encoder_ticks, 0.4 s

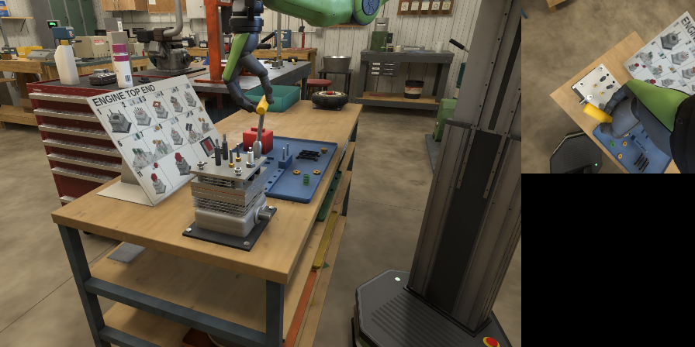R joints 53 2 49 -102 38, 625 -160 1094, -46 37 -81, 61 -52 -59, 16, tips 16 32 124, 21 62 125, 4 63 125, -13 63 122. Torso joints 923. Base. Camera 995 399 1240, -50 -76 -42, -84 55 -1
2647,2070,2607,890,2482,16,16,32,124,21,62,125,4,63,125,-13,63,122,923,0,0,2048

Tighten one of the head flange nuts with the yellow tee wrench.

2684,2078,2530,928,2484,0,16,41,121,21,56,123,4,60,124,-13,59,121,924,0,0,2048
